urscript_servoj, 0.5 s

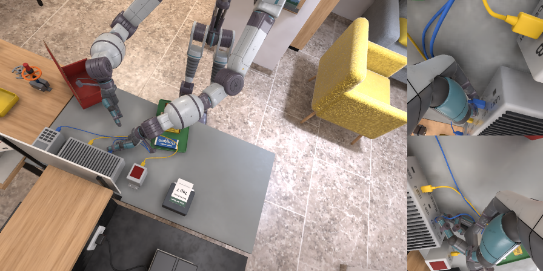R joints 16 36 7 108 59 -84 157, 648 -391 947, 78 54 -32, -32 -9 -94, 17, tips 22 32 153, 23 84 155, 9 55 92. L joints 58 -10 -58 51 60 -47 170, 754 -408 847, 50 -85 -16, 37 5 93, 0, tips 13 -50 151, 24 -73 157, 9 -56 78. Torso joints 547. Base. Camera 1130 -123 1992, -42 12 -90, -11 98 18
servoj([0.2780, 0.6356, 0.1305, 1.8889, 1.0218, -1.4653, 2.7471]) # right
rq_move(220) # right
set_thumb([0.022, 0.032, 0.153]) # right
set_index([0.023, 0.084, 0.155]) # right
set_middle([0.009, 0.055, 0.092]) # right
servoj([1.0125, -0.1822, -1.0116, 0.8827, 1.0400, -0.8123, 2.9710]) # left
rq_move(255) # left
set_thumb([0.013, -0.050, 0.151]) # left
set_index([0.024, -0.073, 0.157]) # left
set_middle([0.009, -0.056, 0.078]) # left
set_torso([0.547])
set_base([0.000, 0.000, 0.0000])

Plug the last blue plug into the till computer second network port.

servoj([0.2776, 0.6341, 0.1271, 1.8822, 1.0202, -1.4638, 2.7445]) # right
set_thumb([0.022, 0.033, 0.153]) # right
servoj([1.0284, -0.1724, -1.0585, 0.8802, 1.0697, -0.7785, 2.9895]) # left
set_thumb([0.027, -0.084, 0.135]) # left
set_index([0.033, -0.029, 0.134]) # left
set_torso([0.548])
set_base([0.000, 0.000, 0.0003])
